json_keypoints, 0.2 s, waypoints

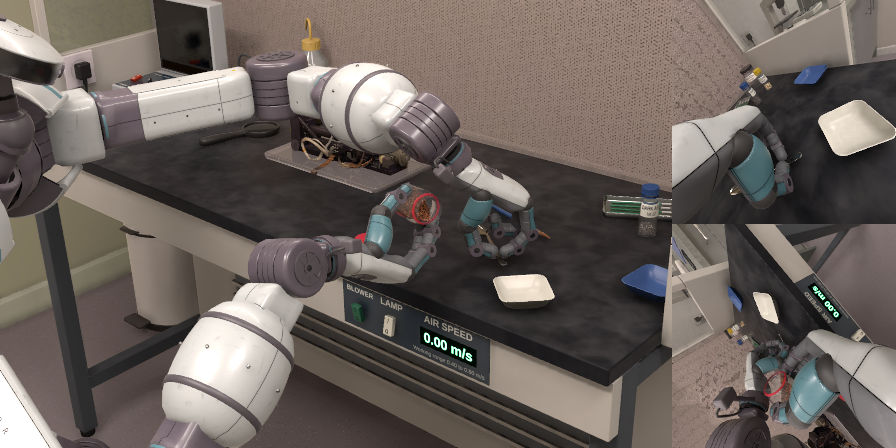R 771 9 123, 47 78 42, 49 16 -85, 44, tips 22 23 153, 30 87 154, 5 88 154. L 903 71 13, -1 0 -100, -97 -24 1, 0, tips 24 -44 134, 28 -66 136, 9 -54 86. Camera 749 -1368 744, -6 91 -42, 100 5 -5
{"right": {"points": [714.9, -84.5, 73.0, 755.7, 3.9, 150.1, 787.2, 13.8, 95.6], "thumb": [21.8, 23.3, 153.1], "index": [29.9, 87.2, 154.3], "middle": [5.4, 87.9, 154.5]}, "left": {"points": [903.9, 71.0, 132.7, 893.5, 68.3, 12.8, 913.0, 73.0, 12.7], "thumb": [24.1, -44.4, 133.6], "index": [27.9, -66.1, 135.5], "middle": [8.9, -54.5, 86.3]}}

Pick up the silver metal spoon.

{"right": {"points": [715.4, -85.4, 73.4, 758.8, 4.6, 144.3, 783.7, 12.3, 101.8], "thumb": [24.1, 55.3, 145.0], "index": [29.5, 68.2, 149.2], "middle": [5.7, 75.1, 150.6]}, "left": {"points": [907.2, 68.6, 148.7, 896.4, 65.6, 28.8, 916.6, 70.6, 28.7], "thumb": [24.9, -47.7, 132.0], "index": [28.5, -62.7, 133.8], "middle": [8.9, -54.5, 86.7]}}
